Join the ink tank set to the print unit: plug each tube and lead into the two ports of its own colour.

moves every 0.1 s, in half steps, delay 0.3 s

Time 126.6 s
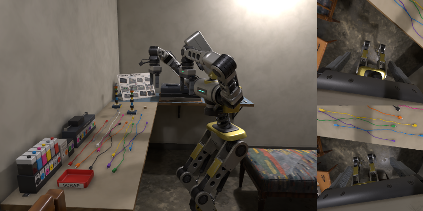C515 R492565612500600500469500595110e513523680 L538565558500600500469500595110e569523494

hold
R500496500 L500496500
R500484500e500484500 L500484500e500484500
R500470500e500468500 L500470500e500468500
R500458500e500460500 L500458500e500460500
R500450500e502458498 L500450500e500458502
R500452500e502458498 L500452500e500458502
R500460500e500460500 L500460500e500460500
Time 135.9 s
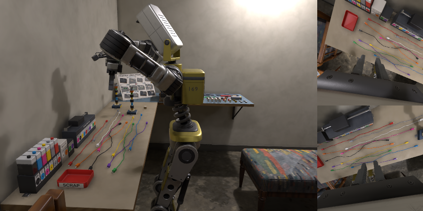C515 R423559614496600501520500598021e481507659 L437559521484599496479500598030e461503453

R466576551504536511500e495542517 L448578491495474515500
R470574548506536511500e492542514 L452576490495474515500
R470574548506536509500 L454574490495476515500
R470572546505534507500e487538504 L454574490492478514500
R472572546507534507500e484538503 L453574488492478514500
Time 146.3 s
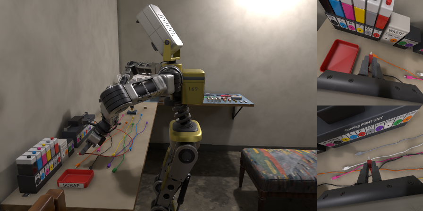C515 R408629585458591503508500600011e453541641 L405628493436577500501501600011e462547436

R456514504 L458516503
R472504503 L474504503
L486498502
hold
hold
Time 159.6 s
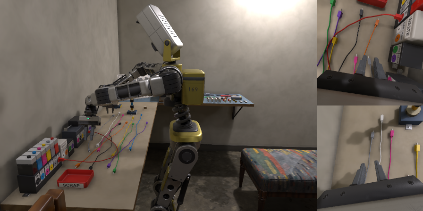C515 R405630679488587548597500524027e472544662 L403629539498590457400500505021e440559504

R497522562 L500526498
R496518537502500502500 L500522490
R498514523 L502516487
R498508511 L500508490
hold
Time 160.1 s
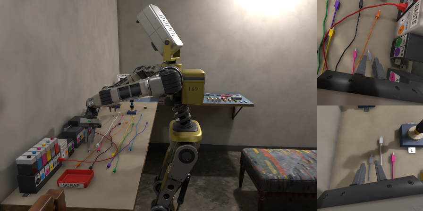C515 R405635701489585552598500521027e471551661 L402635542498590457400500505021e442562509

R500500498 L500500500
hold
hold
L501496496
L506492489500502500500
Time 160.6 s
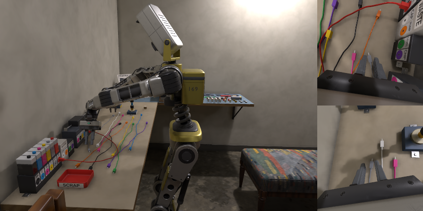C515 R404636703489585552598500521027e470552660 L403637540498590457400500505021e442562507

R500500500 L513490471502508500500
L521492456502512500500
L522498453500512500500
L517506460500512498500
L510510476500508498500
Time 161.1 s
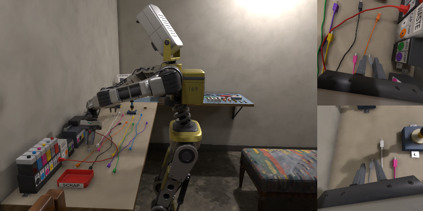C515 R404636703489585552598500521027e470552660 L405635536496591458400500509021e439560497

L505508491
L502506500
L500502500
hold
hold
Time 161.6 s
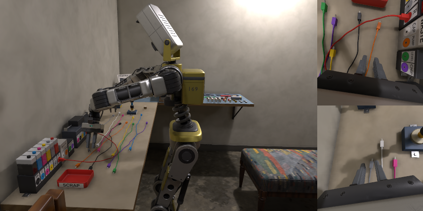C515 R404636703489585552598500521027e470552660 L408636529493591459401500516021e439560490

hold
R500510500 L500508502500504500500
R502520500 L501520504500510500500
R502528500 L501528504500512500500
R500530502 L501530504500510500500
R500526500500498500500 L501528504500506502500
